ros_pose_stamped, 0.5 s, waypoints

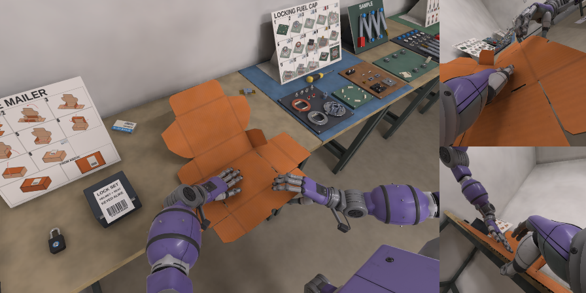R 360 -53 839, 63 56 -53, 40 35 85, 70, tips 15 4 124, 21 89 125, 4 89 125, -13 90 121. L 480 103 784, 6 -20 -98, -20 96 -20, 33, tips 55 -104 74, 27 -146 94, 4 -157 97, -19 -148 94. Base. Camera 183 341 1520, 51 -39 -77, -57 -82 3
right_pose: {position: {x: 0.3604, y: -0.0527, z: 0.8393}, orientation: {x: 0.360, y: 0.797, z: 0.442, w: 0.198}}
right_gripper: {position: 0.0703}
right_thumb: {thumb_x: 0.0152, thumb_y: 0.0040, thumb_z: 0.1244}
right_index: {index_x: 0.0210, index_y: 0.0894, index_z: 0.1253}
right_middle: {middle_x: 0.0038, middle_y: 0.0892, middle_z: 0.1254}
right_ring: {ring_x: -0.0126, ring_y: 0.0898, ring_z: 0.1214}
left_pose: {position: {x: 0.4802, y: 0.1034, z: 0.7836}, orientation: {x: -0.101, y: 0.990, z: -0.101, w: 0.019}}
left_gripper: {position: 0.0330}
left_thumb: {thumb_x: 0.0551, thumb_y: -0.1036, thumb_z: 0.0744}
left_index: {index_x: 0.0268, index_y: -0.1459, index_z: 0.0942}
left_middle: {middle_x: 0.0043, middle_y: -0.1574, middle_z: 0.0972}
left_ring: {ring_x: -0.0189, ring_y: -0.1476, ring_z: 0.0938}
base: {forward: 0.0000, left: 0.0000, turn_left: 0.000}

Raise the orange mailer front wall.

right_pose: {position: {x: 0.3657, y: -0.0519, z: 0.8583}, orientation: {x: 0.365, y: 0.810, z: 0.418, w: 0.189}}
right_thumb: {thumb_x: 0.0155, thumb_y: 0.0046, thumb_z: 0.1243}
right_index: {index_x: 0.0210, index_y: 0.0895, index_z: 0.1253}
right_middle: {middle_x: 0.0039, middle_y: 0.0889, middle_z: 0.1248}
right_ring: {ring_x: -0.0126, ring_y: 0.0899, ring_z: 0.1214}
left_pose: {position: {x: 0.4779, y: 0.1048, z: 0.7730}, orientation: {x: -0.102, y: 0.992, z: -0.069, w: 0.010}}
left_gripper: {position: 0.0169}
left_thumb: {thumb_x: 0.0553, thumb_y: -0.1036, thumb_z: 0.0744}
left_index: {index_x: 0.0269, index_y: -0.1377, index_z: 0.1021}
left_middle: {middle_x: 0.0038, middle_y: -0.1442, middle_z: 0.1110}
left_ring: {ring_x: -0.0176, ring_y: -0.1454, ring_z: 0.0969}
base: {forward: 0.0000, left: 0.0002, turn_left: 0.000}
